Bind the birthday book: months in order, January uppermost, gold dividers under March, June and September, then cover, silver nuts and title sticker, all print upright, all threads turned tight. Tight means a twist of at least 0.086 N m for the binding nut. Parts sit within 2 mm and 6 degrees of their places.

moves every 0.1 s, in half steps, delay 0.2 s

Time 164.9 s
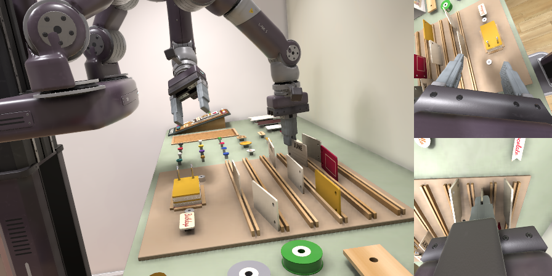C513 R549561458500600499598500521002e499460435 L488532447504570429412537531070e479422489

R496434498 L497498500500514484500
R496418498 L497498500503520478500
R493426498501504502500e490448490 L499498498503524475500
R488448494504510505500e494454492 L499498498502526473500e497502502
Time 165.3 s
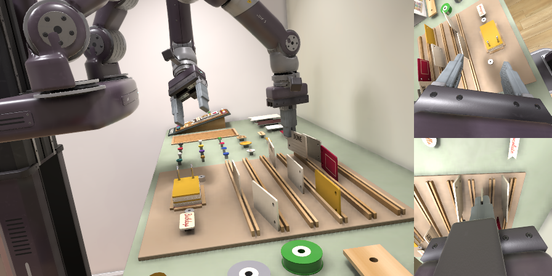C513 R549553458500600500598500521002e497454435 L488532447505570429418543537070e479422489

R480472491508518507500e497468487 L499500498502528473500
R470490488509526508500e491482482 L499500498502526473500e497502500
R463496486510532510500 L499498498502526473500
R460498486512532511500 L497498500502526473500
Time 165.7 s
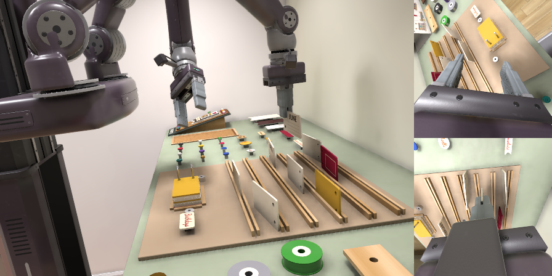C513 R546541456497600504599502511002e494443431 L488532447505570429440559554070e478423489

R462498484513532513500 L497498500502526473500
R462498484513534513500 L499500498503526475500
R462498484510534513500 L499500498503526475500
R462496484510534513500 L497498500502526473500
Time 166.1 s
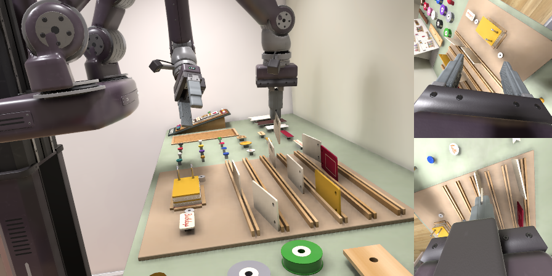C513 R538541453491599514598511486002e492439426 L488532447505570429465568565070e477423489

R462498484511534514500 L497498500501522476500
R462498487510532515500 L499498498502518483500
R463496486510532515500 L500498500501512489500
R462498484511532514500
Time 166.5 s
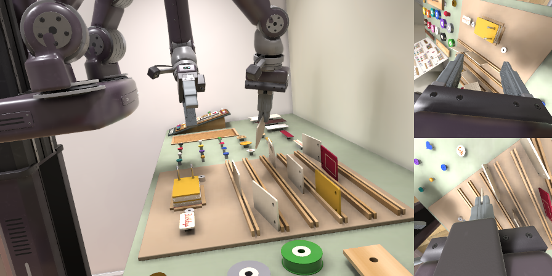C513 R531541450487596524591521465002e490436422 L488532446505571429488571570070e476423489

R463498486511532514500
R463496486510532515500
R463496486510530515500
R463498486512530516500
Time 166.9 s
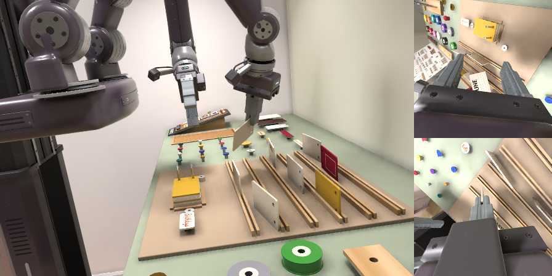C513 R523540447484592535577534446002e488434417 L488532446505571429495571571070e476423489

R463498486512532516500
R465496485511532514500
R465496485512530516500
R463496486512530516500 L497500500
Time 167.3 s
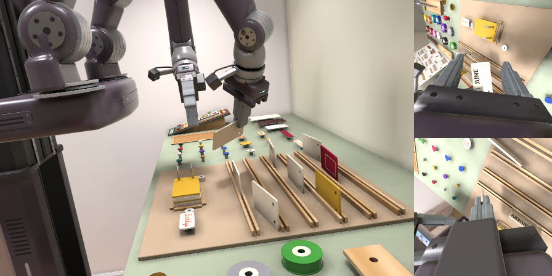C513 R515540444484587547557547432002e485432412 L488532446505571429495571571070e476423489

R466496486512530516500 L498502497
R466496486512530516500 L498504494
R466498486513530513500 L498508491
R466496486513528513500 L498512488
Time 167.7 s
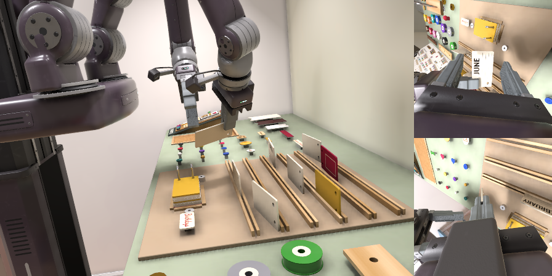C513 R508539440487580558533559427002e483432406 L488532446505571429495571571070e476423489

R470496488512524511500 L499514486
R477498490509520508500 L499514486
R485498494507514505500 L498508491
R490498497504506502500 L498504497
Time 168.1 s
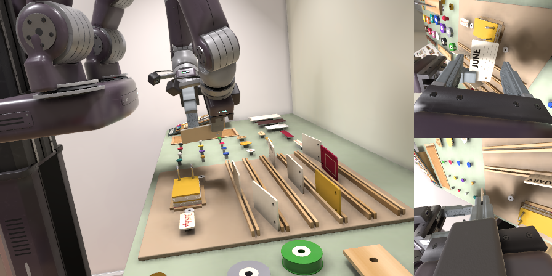C513 R501539437493573568511568428002e480432400 L488535443505571429495571571070e478425486

hold
hold
hold
R498498501500500500500 L502502496
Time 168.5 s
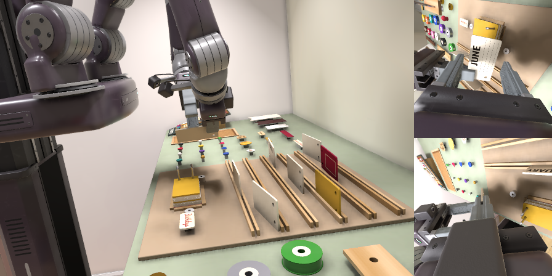C513 R499539436496571571505571430002e479432398 L488537442505571429495571571070e479427485

L507508489
L506514485500502497500
L505516483
L502512486500500500500
L498506491
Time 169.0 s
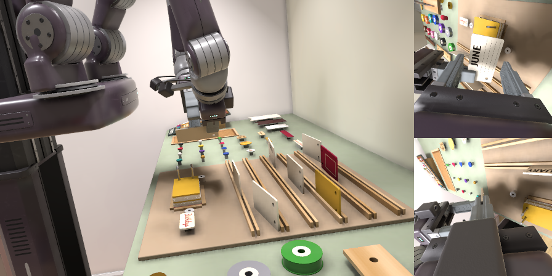C513 R499539436496571571505571430002e479432398 L490539440505571430496571571070e480429483

L498504497
hold
L498498501
L498498501500500500481
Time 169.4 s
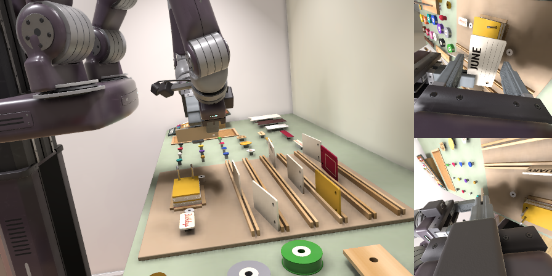C513 R499539436496570571505571430002e479432398 L490541437505571430496571571070e481431480

L498498501
hold
hold
hold
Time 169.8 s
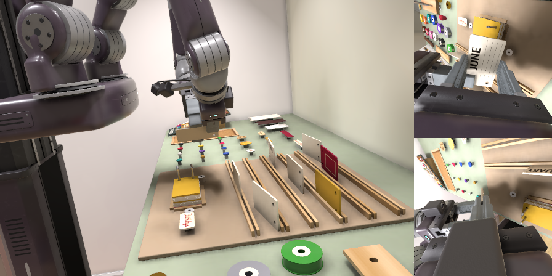C513 R499539436496570571505571430002e479432398 L490541437505571430496570571055e481431480

hold
R496500501500500500512
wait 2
R498498501
R500494497
R499488493
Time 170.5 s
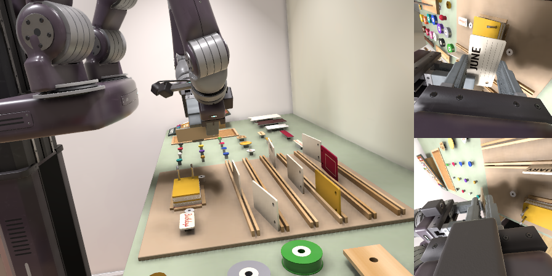C513 R499539436495570571505571430014e479432398 L490541437505571430496571571055e481431480

R499482483498502501500
R502474470497504502500
R505476465495508507500 L497498500501498502500
R511490468493514513500 L495500497502496506500
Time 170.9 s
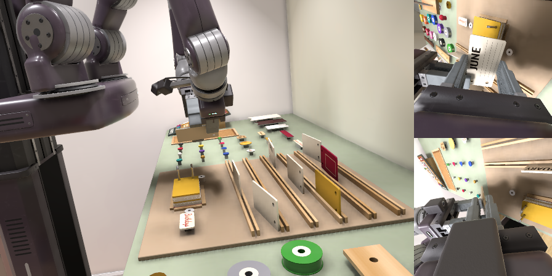C513 R499537434496571571504571429014e478431397 L490541437505571430496571571055e481431480

R514502473489520519500 L494502492507492515500
R517506473485524520500 L493504488510486523500
R516506472485526520500 L492504486514482527500
R513504474487526518500 L490504485516480526500
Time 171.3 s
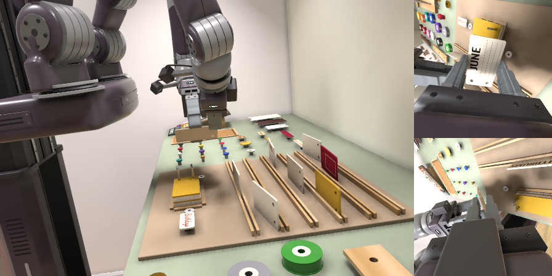C513 R502534427496574567490566426014e477428394 L490541436503573432489568572055e480430479

R513506474487526518500 L490504485516478526500
R516506475485526517500 L490504485516478526500
R517506473487526516500 L492504483517478525500
R516506475487526516500 L492504483517476522500
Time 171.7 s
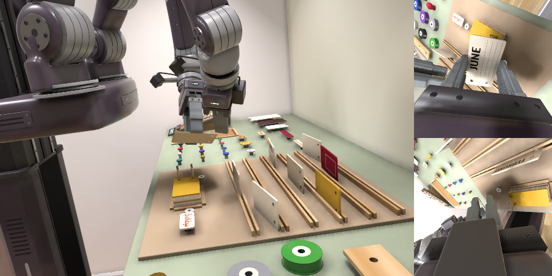C513 R505536420497581559466555424014e478427394 L488543433497580440465555576055e478428473

R514506473485528517500 L492504483519474521500
R514506473485528517500 L492504486519474518500
R516506475486530514500 L492504486519474518500
R517506473486530514500 L492504483519472518500
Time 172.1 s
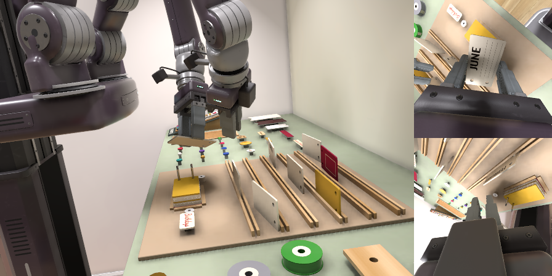C513 R510538414498586551444541428014e480426393 L487544429492587451443536573055e475427467

R516504472486530514500 L492504483520470515500
R516506472486530514500 L493504485520470512500
R516506472486530511500 L492502486520470509500
R516506472486532511500 L492502486519468508500
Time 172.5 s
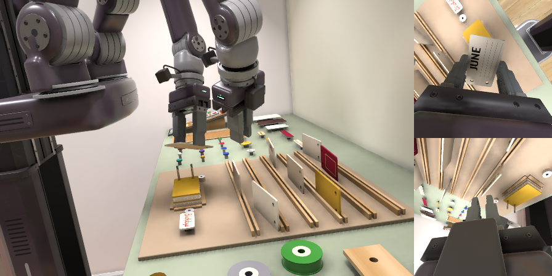C513 R514539408498591542425526439014e482426393 L486545425490592463425517564055e473427462

R514504473486532511500 L493504485519468508500
R516504472485532510500 L493504485521468507500
R516506472485534510500 L493504485521466504500
R516506472485534507500 L493504485518466501500
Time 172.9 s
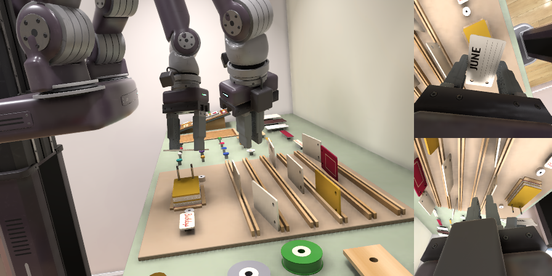C513 R518541400498595531409511460014e485426392 L485547421490597476410502543055e469428455

R516504472485534507500 L495502484517466499500
R518504471485534507500 L495502484518466496500
R519506472484534505500 L493506485518466496500
R516504472485534504500 L495512484516466495500
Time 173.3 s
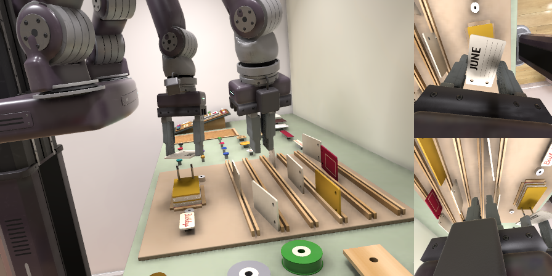C513 R522543395499598522402503481014e487427392 L484547417494599487403497522055e466429451

R516504472485536504500 L496516488511472494500
R518504471484536502500 L497520492506480495500
R517504473486534501500 L496516495505488496500
R514504476487532500500 L497508500
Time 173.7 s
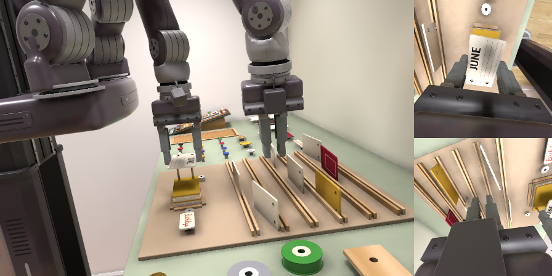C513 R526544388499599511400498508014e489429391 L483550414499600498400499498055e463433445

R509502480490524500500 L498504501
R507500487493516501500
R503498495496508498500
R500498500
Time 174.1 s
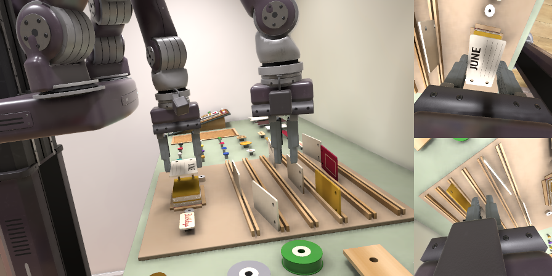C513 R530545382499600501405499532014e492431391 L483553413500600500400500493055e462436443

R497498502500502500500
hold
R498498501
L497500502
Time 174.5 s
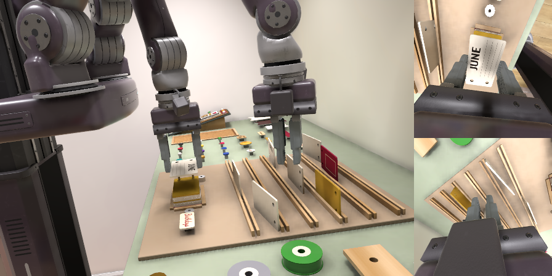C513 R530546381500600500406500534014e492431391 L483553413500600500400500493055e462436443

L497504502
L497512502500500503500
L497520502
L497528502500500500500
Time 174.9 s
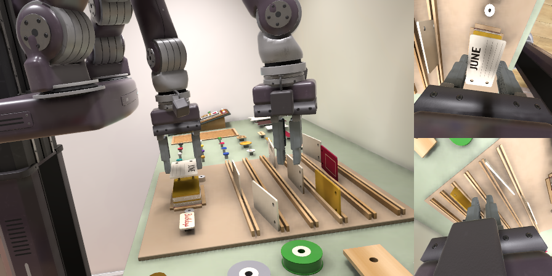C513 R530546381500600500406500534014e492431391 L483554413500600500400500493055e463436443

L497534502
L498528501
L498516501
L498506501
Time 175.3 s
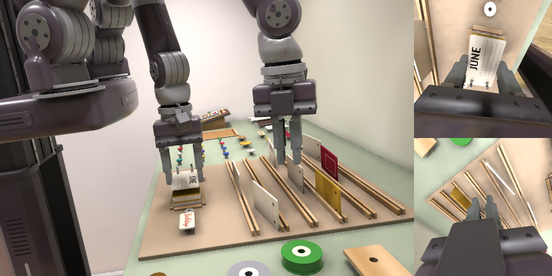C513 R530546381500600500406500534014e492431391 L483561413499600500400499493055e465442440

hold
L497498502499500498510
hold
L498498501500500500500
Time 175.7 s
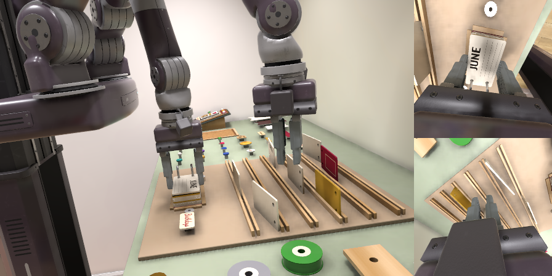C513 R530546381500600500406500534014e492431391 L483562413499600500400499493065e465443440

hold
hold
L498500501500500500492
hold
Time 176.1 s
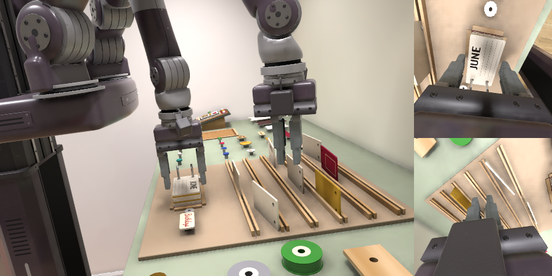C513 R530546381500600500406500534014e492431391 L483562413499600500400499493065e465443440

hold
hold
R499498506500498500500 L497484502
R504498512500496500500 L497466502
R516498533499492498500 L498446504498502501500
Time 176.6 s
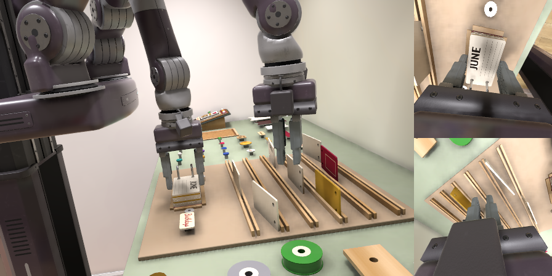C513 R530546381500600500406500534014e492431391 L483563413499600500400499493057e465443440

R528500557499488498500 L499434511495504504513
R539500579500482500500 L500442523489508509500
R549500591500478500500 L501458533483514511500
R550502595500476500500 L502470542476520511500
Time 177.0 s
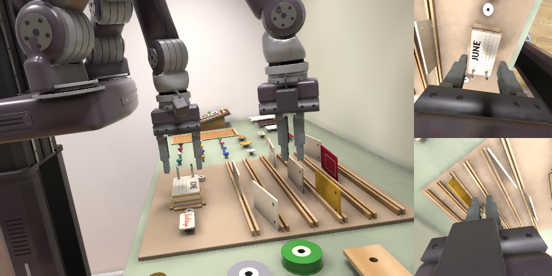C513 R534546388500600500404500529014e494432395 L483552414498600498400498495057e463434444

R550502595500476500500 L503476546472520512500
R549502594502476499500 L503478546469520506500
R548502592502478499500 L504478543468520502500
R547500591502478499500 L504478543468520498500
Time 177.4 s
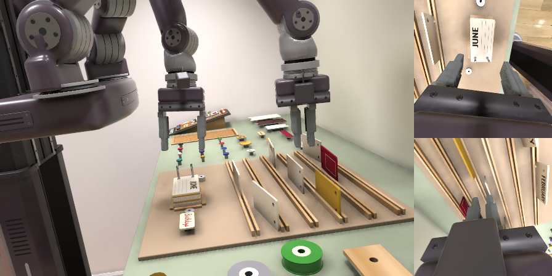C513 R545547408499600499401499511014e499437408 L483545422489598482401490508070e467426456

R548500589502478499500 L505478542467518493500
R543502583502480499500 L507478541466516489500e527490553
R539506574500482497500 L507478538468514485500e525494551
R530510558500486497500 L507480538469512481500e523498551
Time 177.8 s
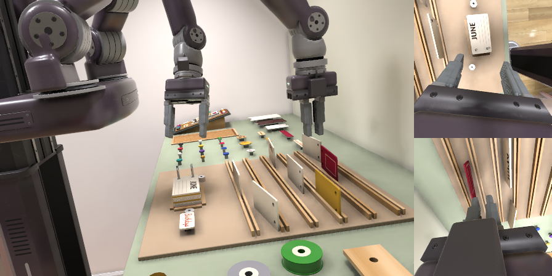C513 R556547428499600499400499494014e504445419 L484540432486591460403496524070e472422468

R520514541502490499500 L507480538471510477500
R511510524502494499500 L510478535473510473500
R505506509 L509480534476508473500
R501502502 L506486526483506478500
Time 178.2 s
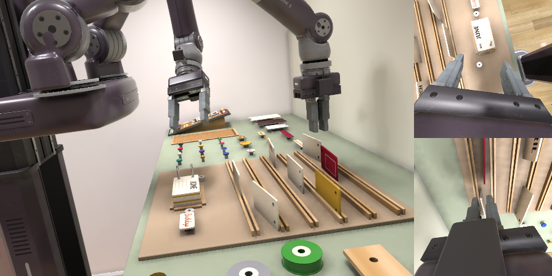C513 R563550441499600499401499484014e507454426 L486535441494580440406516531070e477421480

L502490516488504484500
L501494507
hold
hold
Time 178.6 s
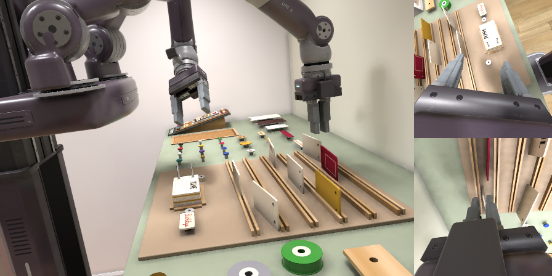C513 R564551443500600500402500483014e507456427 L488532447504570429412537531070e479422489

L497500500
R497500502
R495506509
R495514517
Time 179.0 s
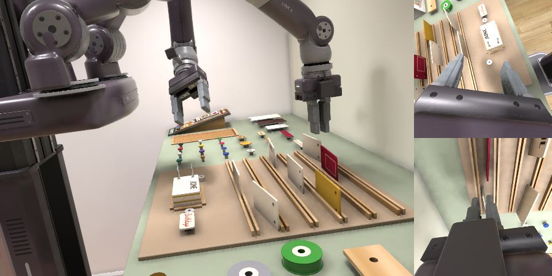C513 R564551443500600500402500483014e507456427 L488532447504570429412537531070e479422489

R496524514
R498532507
R497532502
R498526501
